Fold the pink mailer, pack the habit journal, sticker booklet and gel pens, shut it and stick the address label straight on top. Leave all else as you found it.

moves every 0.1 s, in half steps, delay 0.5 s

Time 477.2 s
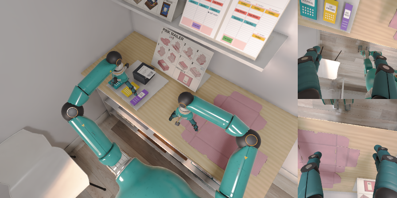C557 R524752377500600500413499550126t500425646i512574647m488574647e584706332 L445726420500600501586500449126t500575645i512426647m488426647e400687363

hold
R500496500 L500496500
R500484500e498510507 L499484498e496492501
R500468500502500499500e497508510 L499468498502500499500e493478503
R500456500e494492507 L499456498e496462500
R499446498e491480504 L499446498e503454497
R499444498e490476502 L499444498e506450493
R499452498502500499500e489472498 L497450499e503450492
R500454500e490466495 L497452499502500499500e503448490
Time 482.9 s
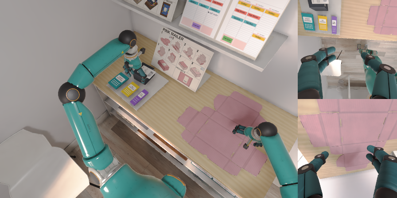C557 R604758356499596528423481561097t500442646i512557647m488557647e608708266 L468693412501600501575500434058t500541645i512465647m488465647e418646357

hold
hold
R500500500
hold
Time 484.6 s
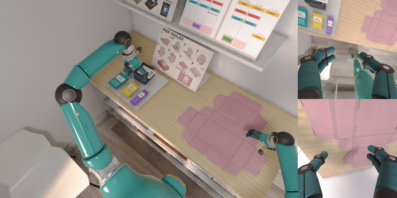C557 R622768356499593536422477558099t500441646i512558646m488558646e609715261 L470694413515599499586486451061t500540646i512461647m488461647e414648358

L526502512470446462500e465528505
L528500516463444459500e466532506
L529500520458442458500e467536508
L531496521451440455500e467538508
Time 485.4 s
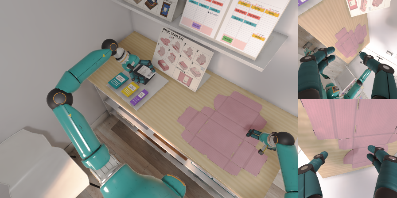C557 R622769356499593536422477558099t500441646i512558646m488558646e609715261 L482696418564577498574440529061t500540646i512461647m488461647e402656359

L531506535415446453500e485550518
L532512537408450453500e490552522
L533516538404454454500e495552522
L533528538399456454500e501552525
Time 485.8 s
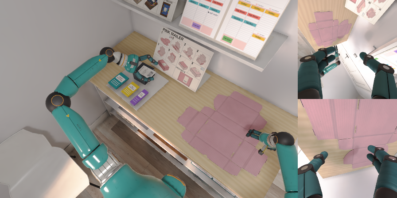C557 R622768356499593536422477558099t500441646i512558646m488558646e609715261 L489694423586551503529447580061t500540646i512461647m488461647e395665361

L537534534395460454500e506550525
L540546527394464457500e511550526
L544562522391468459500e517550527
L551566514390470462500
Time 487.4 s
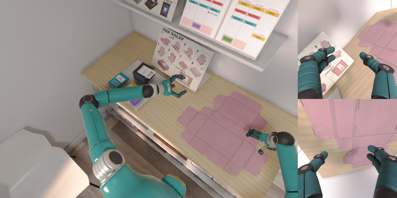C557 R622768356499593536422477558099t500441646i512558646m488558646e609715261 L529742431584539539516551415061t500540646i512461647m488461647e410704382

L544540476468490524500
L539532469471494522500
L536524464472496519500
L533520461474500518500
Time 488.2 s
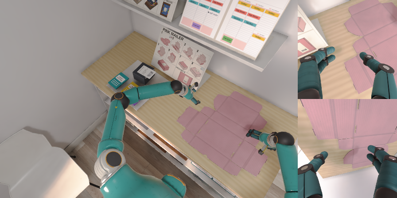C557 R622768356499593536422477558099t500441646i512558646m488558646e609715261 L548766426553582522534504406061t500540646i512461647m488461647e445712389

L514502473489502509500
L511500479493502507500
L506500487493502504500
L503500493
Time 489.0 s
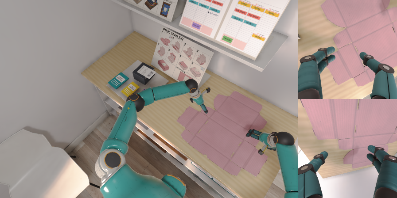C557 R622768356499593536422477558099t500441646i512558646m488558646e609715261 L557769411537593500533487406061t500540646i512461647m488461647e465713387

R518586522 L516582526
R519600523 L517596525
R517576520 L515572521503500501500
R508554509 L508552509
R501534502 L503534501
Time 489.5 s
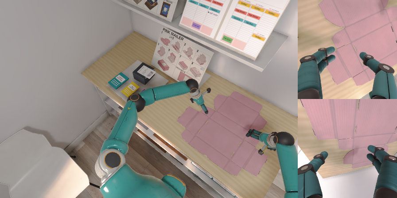C557 R622768356499593536422477558099t500441646i512558646m488558646e609715261 L557769411537593499532486406061t500540646i512461647m488461647e465713386

R500516500500502500500 L500516500500500500500
hold
hold
R498506497 L499504498
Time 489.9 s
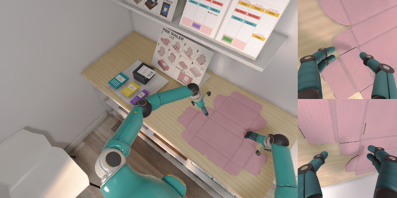C557 R626787360499593536422477558099t500441646i512558646m488558646e603723268 L561786416537593499532486406061t500540646i512461647m488461647e474721382

R491506489t500499500 L491504489
R482506478 L481506481m500499501
R473506467 L472506470
R466506460 L467506462
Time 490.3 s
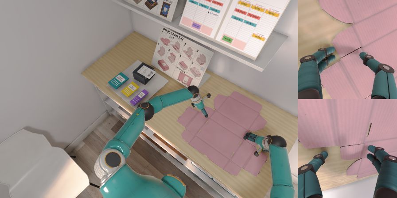C557 R626790361500593536423477559099t500441646i512558646m488558646e602725269 L561790416536593499532487406061t500540646i512461647m488462646e476723380

R459506452 L460506454
R455506446 L454506448497500499500
R453506442 L451506443
R453506442 L451506443
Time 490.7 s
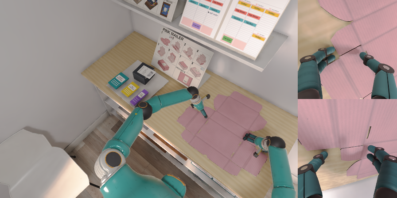C557 R624790359500593536422478559099t500441646i512558646m488558646e603725266 L559790415536593500532487406061t500540646i512461647m488461646e472724382

R453506442 L453506442
R452506440 L453504442
R450506441 L451504443
R451506443 L452506445
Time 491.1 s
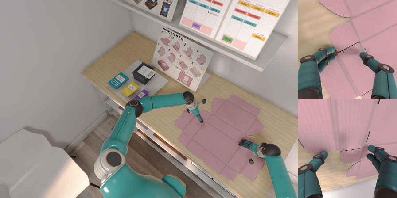C557 R616790350501593536422478559100t500441645i512558646m488558646e608727255 L552790406537593500532488406062t500540646i512461647m488461647e459724385

R461506451 L461506451
R469506461 L470506459
R474506469 L476506468
R477506474 L481506472
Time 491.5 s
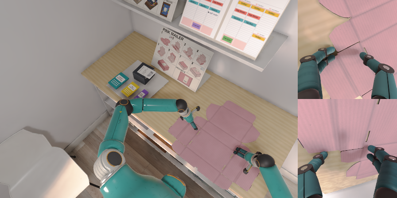C557 R606790338501593536422478559100t500441645i512558646m488558646e611727242 L542791394537593500532488406062t500540646i512461647m488461647e447724387

R484506482 L487506482m500501500
R492506491499500503500
hold
hold
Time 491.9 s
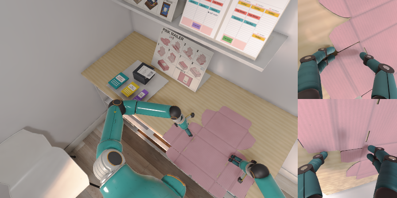C557 R598790329500593537422477559100t500441645i512558646m488558646e612726234 L534791384537593500532488406062t500540646i512461647m488460647e439724387

R494484501500504504500 L499482503496502498500
R484466505500512504500 L501464509492506495500m500502500
R453466508504528507500t500501500 L496462521485516483500m500501500
R418484504504542510500 L485480526479526473500
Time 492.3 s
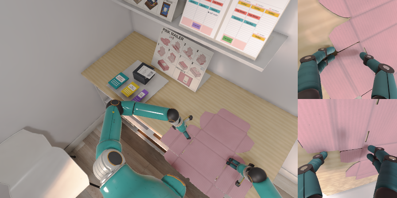C557 R595790325500593536422477558100t500440645i512558646m488558646e612726232 L531791381537593500532487406062t500540646i512461647m488460647e437724387

R399494503505548511500 L478490530476530468500
R397492504506550510500 L478490530476532468500
R399494503505550511500 L482490528476532468500
R401496502505550511500 L483490527475532466500
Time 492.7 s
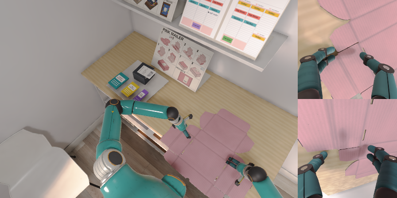C557 R594787326500593536425476561100t500440646i512558646m488558646e612725232 L531787382538592497529485406061t500540646i512461647m488461647e435722387

R405498502505548511500 L485492526475530466500
R415500503504542510500 L490494522472524470500
R447512502501526506500 L508500514465508477500
R481526500501510502500 L524508509460494485500
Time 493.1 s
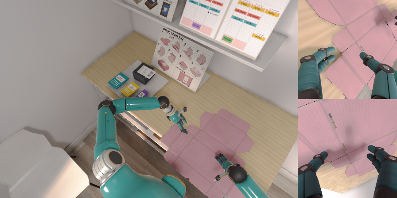C557 R574784327506592539451469581099t500441645i512558646m488558646e609733240 L528783387553580472504465406061t500540646i512461647m488461647e426723385

R499528498 L523510503470490493500
R502522499 L513504502485494498500
R500518500 L503502501494498499500
R500518500
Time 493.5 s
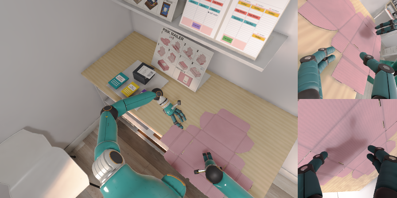C557 R554783328512591539484463592099t500441645i512558646m488558646e599745253 L525780392561558446475450417061t500540646i512461647m488461647e428733382

R500518500
R500516500t500499500
R500512500
hold
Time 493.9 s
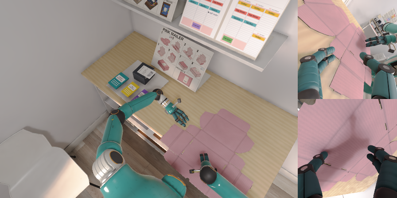C557 R552788328513591539488463592100t500441645i512558646m488558646e597749254 L529781393567541438474435429061t500540646i512461647m488461647e436740380

hold
hold
R501508497498498501500
R500514496498496501500 L502500499
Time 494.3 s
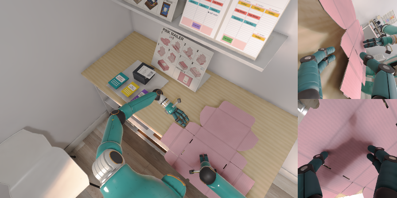C557 R552791328513591538488463592099t500442645i512558646m488558646e596750253 L529781393567540438474434429061t500540646i512461647m488461647e436740380

R500512496498496501500 L507500493499502498500
R501508497497498499500 L518502484495504496500
Rt500498500 L543502467489508490500
R503506501497500499500 L563504450486514485500
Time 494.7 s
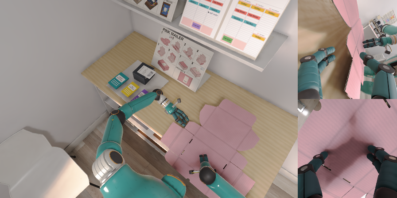C557 R552792328513592538488463592099t500441645i512558646m488558646e596750253 L529781393567540438474434429061t500540646i512461647m488461647e436740380

R503508501496498500500m500499501 L573504439482518483500
R503508501496498500500 L569502441482516483500e583520482
R504508500496498500500 L548496456487512487500
R506510501493498500500 L523490476491510494500
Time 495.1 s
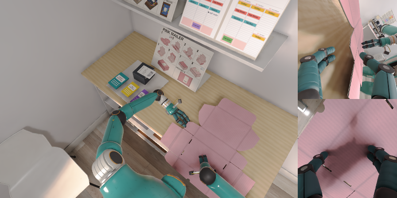C557 R551793327512592537486465593100t500441645i512558646m488559646e596750252 L531781391567538437472434430061t500540646i512461647m488461647e438741380

R507510503489500497500m500498500 L508490490496506498500
R507512503485500498500
R508510505479500496500t500498500m500497500 L501500502500500500500
R509510506474502495500m500497501e489482547
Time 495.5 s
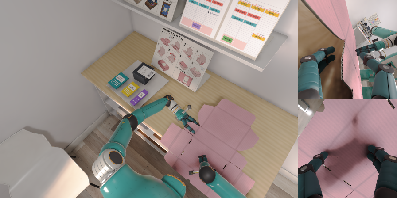C557 R551793327512593534485468593100t500441645i512558646m488559646e596750254 L545781379563522425457430443061t500540646i512461647m488461647e454747376

R507510507470504493500m500496501e491470557
R507510507469504491500e489462563 Lm500499500
R510514508469500488500t500501500i500501501m500496501e488458561 L501498502i500506500
R511518507473494486500e489458554 Li500508500
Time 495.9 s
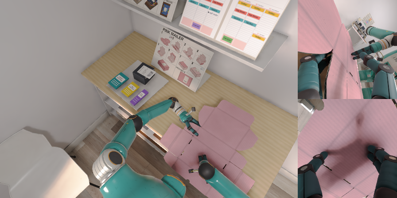C557 R551793327513595527485475596100t500441645i512558646m488560646e595749258 L548780375560517422452430448061t500540646i512461647m488461647e459747375

R516520507481484484500m500498501e495458541 Li500509499
R519524505487476482500t500501500i500504502m500500501e500460531 Li500511499
R523524503491472482500i500505503m500502501e501470521 Li500512499m500501500
R523526503493470481500m500502500 Li500512499
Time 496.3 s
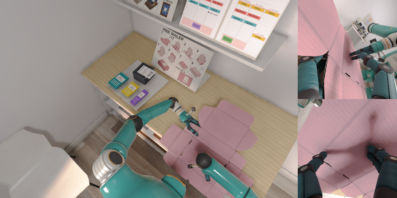C557 R551792328517598510486492599101t500439645i512557645m488558646e593743269 L548780375560517422452429448064t500540646i512456647m488461647e459747375

R522526505495468480500i500506503m500502499 Li500513499
R522526505495468480500 Li500513499
R521528508497470480500 Li500513499
R521528508500470481500i500505502 Li500513499
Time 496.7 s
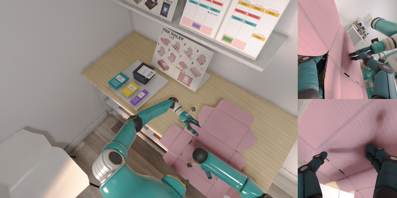C557 R552791330524597506473501596097t500440645i512555645m488555647e594733276 L548780375560517422452429448065t500540646i512456647m488460647e459747375

R520528509500470481500i500506502
R520528509501470483500 Li500512498
R517532508501476486500 Li500512498
R515534505498486489500e497516495
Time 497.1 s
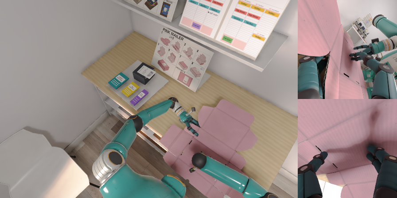C557 R555791331531593518450500586099t500441645i512557646m488557647e597728275 L548780375560517422452429448063t500540646i512458647m488461647e459747375

R511536503496496493500e493524497
R508536502497500495500
Ri500501501
R506532501 Li500509499
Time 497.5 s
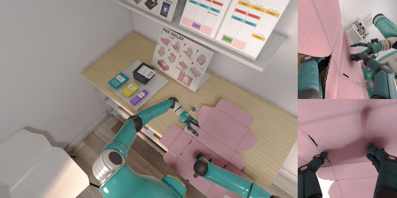C557 R558791333532589534430497572100t500441645i512558647m488558647e600726272 L548780375560517422452429448062t500540646i512461647m488461647e459747375

Li500508499
Rt500501501i500503500m500499500
Rt500505501i500499500m500497500 Li500507499
Rt500509502i500496501m500494501
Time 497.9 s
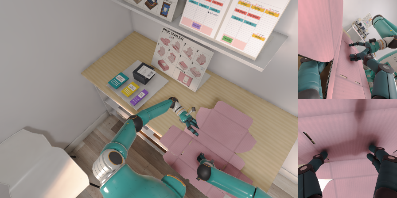C557 R559793334529587541425494566101t500441645i512560647m488558647e602727267 L548779375560517422452430448061t500540646i512463646m488460647e459747375

R506532501493502497500i500495501 L498502501503500498500i500506499
Rt500507501i500496501m500498500 L484506493519498489500
R506530501t500505501m500501500 L469510484537498480500
Rt500504501i500497502m500502500 L466510479546502476500i500506500
R506528501t500503501i500497502m500503500 L473508479547506473500
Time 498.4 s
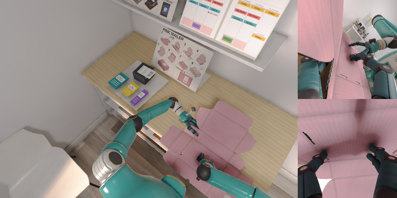C557 R559793334530586541425495566101t500441645i512560647m488557647e602727268 L548779375560517422452430448061t500540646i512463646m488460647e459747375

R506528501t500502501 L477508481547508473500
Ri500498501 L478508483545510475500m500502500
Rm500502499 L473510479542514472500
Rt500502500 L468512475536516471500e454506490
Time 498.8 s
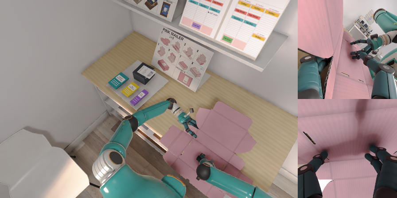C557 R559793334530587540425496566099t500441645i512561645m488553647e602727268 L545781374562523425447442438062t500540646i512462646m488460647e450748375

Rm500501500 L465512470518510475500i500509499m500503500e455512483
Rt500501500 L465514465500504484500
Ri500499502 L467516466493502493500
L475520471i500504499m500507499
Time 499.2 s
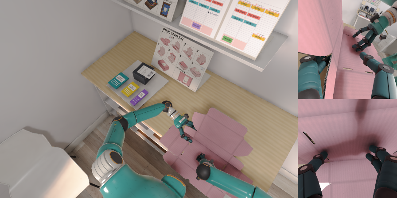C557 R559793334530587540425496566100t500441645i512561645m488555647e602727268 L540782369564535432435477427063t500540646i512460647m488460647e437749375

L481522477i500501500m500511499
L483524480i500501500m500515499
L488522484i500501500m500519499
L491518489i500500499m500523500
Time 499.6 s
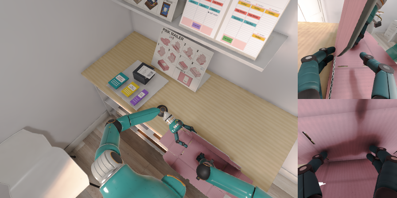C557 R559793334530587540425496566101t500440645i512560645m488557647e602727268 L533783363566533432428500430062t500540646i512464647m488456647e428752372

Li500499500m500526499
Lm500528499
Li500498500m500531498
Li500497500m500533497
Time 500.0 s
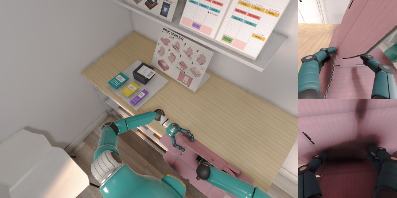C557 R559793334530587540425495566101t500440645i512560645m488557647e602727268 L530786359567531432429501430066t500540646i512465646m488448646e424754369

Lm500535497
Lm500537496
L496512493t500495500i500505501m500513501
L508502509t500496500i500502500m500504500
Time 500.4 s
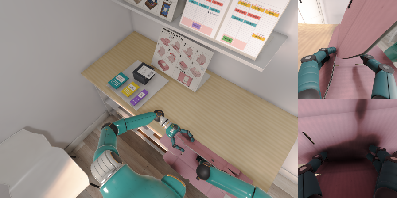C557 R559793334530587540425495566101t500440645i512560645m488557647e602727268 L530786359567531432429502430067t500540646i512464646m488448646e423754368

L524492528t500491499i500507500m500508500
L537490541496500505500t500481495i500514497m500517499
L541494548498498504500t500471490i500522494m500525497
L527504552499496503500t500475491i500521495m500521497
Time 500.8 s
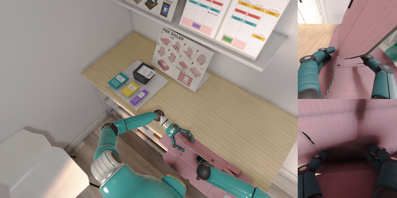C557 R559793334529587540425495566101t500440645i512560645m488557647e602727268 L530786359567531433429502430066t500540646i512462646m488451646e424754369

L509514553502494503500t500478492i500523494m500523495
L484522559503490505500t500519508i500489505m500498502
L464524552504484507500i500482506e467488504
L445514525510480513500t500525508i500479505
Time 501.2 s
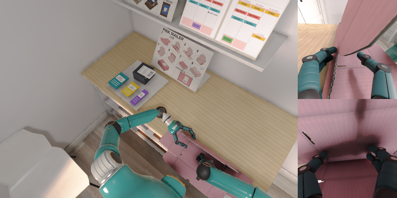C557 R559793334530587540425495566101t500440645i512560645m488557647e602727268 L534784364566531432428500430049t500529644i512468646m488459647e430753371

L440498490514478519500t500510502i500493501
L459488457515478521500t500502500
L486484436513478520500i500505498
L514486431509478518500i500506498
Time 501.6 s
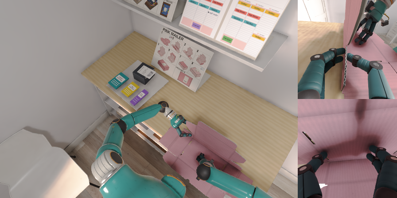C557 R559793334530587540425495566101t500440645i512561645m488557647e602727268 L536785375568533435431499427005t500507638i512487643m488482643e435752373

L536492436508478516500i500506498
L554496446507478515500i500506499
L564500459506478513500
L566504478503480512500i500504500
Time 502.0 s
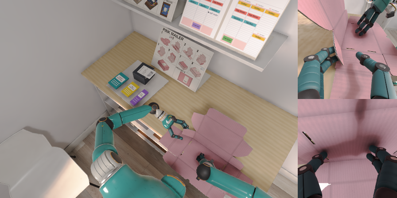C557 R559793334530587540425495566101t500440645i512560645m488557647e602727268 L525786375573547450444499417043t500530646i512466648m488473646e417745373

L565510495502482511500
R507528503489502502500 L558514507502484511500i500501500
R509528504483504506500 L547514511502486508500
R509528504480504510500 L527508509i500498501
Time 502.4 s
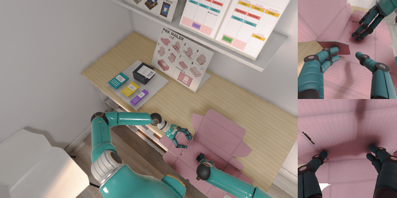C557 R559793334530587540425495566101t500440645i512560645m488557647e602727268 L531784361573560467459499409040t500529645i512471646m488473646e415736377

R509528504480502510500 L503498505502502499500i500497501
R509528504480502510500 L466470498508520490500m500499500e461460512
R509528504479504508500 L433446490516536481500m500498500
R508528505481504507500 L420448476520540471500
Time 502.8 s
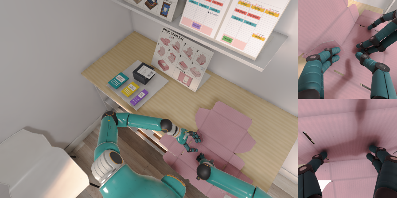C557 R559793334528588539425495566101t500440645i512560645m488557647e602727268 L544786358572566478472499404038t500529645i512475646m488473646e429740379

R508528505482502509500t500501501 L420466465520538467500m500499500
R509528504482502509500 L428484460519534465500
R509528504483504506500 L437496459517530463500m500501500e420520453
R509528504483502506500 L443510453519528462500e421568424
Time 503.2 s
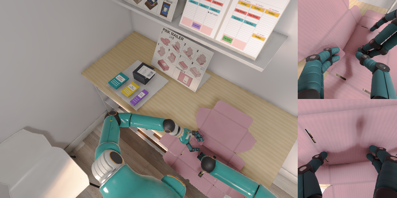C557 R560793335520594528425496566101t500440645i512561645m488557647e603724269 L545784359572566478469503405039t500529645i512473647m488473646e429739380

R509528504483502506500 L445518449522528459500e425590405
R508528502488504503500 L447522448522526456500e437588393
L447524448521526457500
R507528500 L465516465514518470500
